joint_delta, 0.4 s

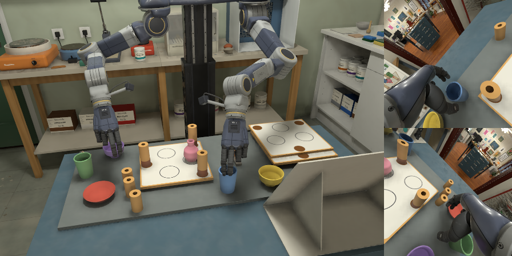R joints 89 67 -93 93 70 -51 -6, 475 -407 117, 0 0 -100, 99 17 0, 71, tips 15 4 124, 24 89 125, 6 90 125, -10 41 66, -21 39 60. L joints -1 66 -69 49 40 -56 33, 651 -62 113, 0 0 -100, -94 34 0, 70, tips 15 -4 124, 24 -89 126, 6 -89 125, -10 -40 66, -21 -39 60. Torso joints 644. Base. Camera 1366 -284 649, -86 14 -48, 18 98 -3

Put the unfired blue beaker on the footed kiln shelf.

R513515544356640486291499t500500500i500500500m500500500r500500500l500500500 L500500500500500500500500t500500500i500500500m500500500r500500500l500500499 B500500500
